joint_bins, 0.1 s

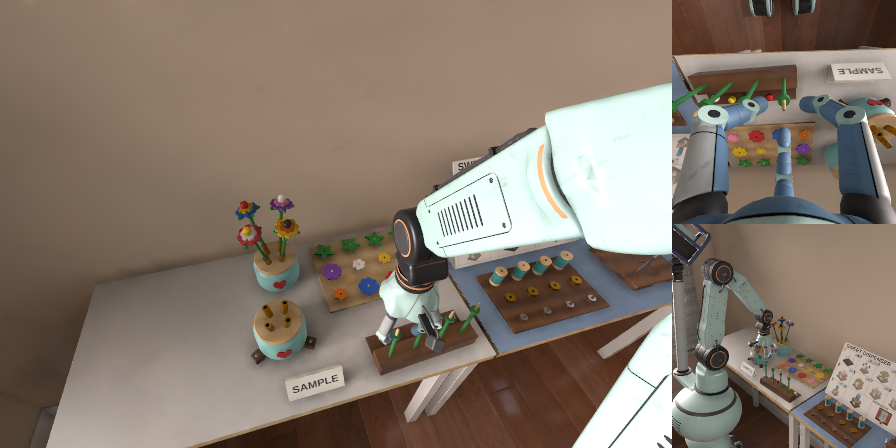R joints 1 -1 139 1 35 -59, 282 -4 980, 0 0 -100, 54 84 0, 42, tips 0 -29 146, 25 14 147, -25 14 147. Torso joints 281. Base. Head -16 46. Camera 50 187 1533, 67 -19 -72, -28 -96 0

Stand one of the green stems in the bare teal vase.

128 128 128 128 128 128 76 128 128 128 128 128 128 128 128 128 128 128 128 128 128 128
